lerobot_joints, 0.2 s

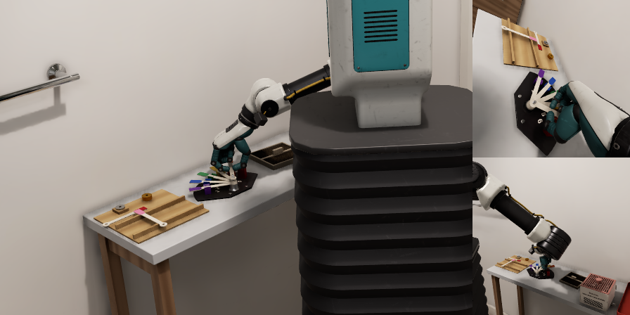R joints -26 49 99 44 -33 3, 331 -457 33, 1 0 -100, 100 10 1, 0, tips 18 35 106, 19 56 108, 6 44 68, -10 41 61, -21 40 55. Torso joints 445. Base. Camera 81 1389 840, 12 -92 -38, -99 -9 -9
{"j1.pos": -26.3, "j2.pos": 49.1, "j3.pos": 99.2, "j4.pos": 43.8, "j5.pos": -32.6, "j6.pos": 3.4, "grip.pos": 0, "thumb_x.pos": 17.8, "thumb_y.pos": 35.2, "thumb_z.pos": 106.4, "index_x.pos": 18.8, "index_y.pos": 56.3, "index_z.pos": 107.7, "middle_x.pos": 6.3, "middle_y.pos": 43.8, "middle_z.pos": 68.4, "ring_x.pos": -10.0, "ring_y.pos": 41.0, "ring_z.pos": 60.7, "little_x.pos": -21.5, "little_y.pos": 40.3, "little_z.pos": 55.2, "t1.pos": 445.4, "forward.pos": 0.0, "left.pos": 0.0, "turn_left.pos": 0.0}

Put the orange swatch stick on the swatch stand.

{"j1.pos": -25.8, "j2.pos": 48.2, "j3.pos": 98.5, "j4.pos": 43.4, "j5.pos": -32.7, "j6.pos": 3.1, "grip.pos": 0, "thumb_x.pos": 18.1, "thumb_y.pos": 37.3, "thumb_z.pos": 105.5, "index_x.pos": 19.4, "index_y.pos": 55.0, "index_z.pos": 107.4, "middle_x.pos": 6.2, "middle_y.pos": 43.9, "middle_z.pos": 68.7, "ring_x.pos": -10.1, "ring_y.pos": 40.8, "ring_z.pos": 60.6, "little_x.pos": -21.1, "little_y.pos": 40.3, "little_z.pos": 55.2, "t1.pos": 445.3, "forward.pos": 0.0, "left.pos": 0.0, "turn_left.pos": 0.0}
